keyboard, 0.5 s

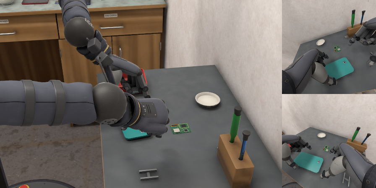R 4 528 673, -15 84 52, 96 0 28, 53, tips 15 0 126, 15 93 127, 6 43 74, -10 40 66, -21 39 59. L -31 552 787, 9 94 -32, -96 0 -28, 56, tips 15 1 125, 15 -96 127, 6 -44 74, -10 -40 66, -21 -39 59. Base. Camera 1489, 0 56 83, 100 1 0

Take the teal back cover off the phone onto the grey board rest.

R> x10 thumb 0 -1 -2 index 0 0 -3 middle 0 0 1 ring 0 0 1 little 0 0 1 L> d3 f13 s10 x2 thumb 0 7 -1 index 0 -9 -1 middle 0 0 2 ring 0 0 2 little 0 0 2
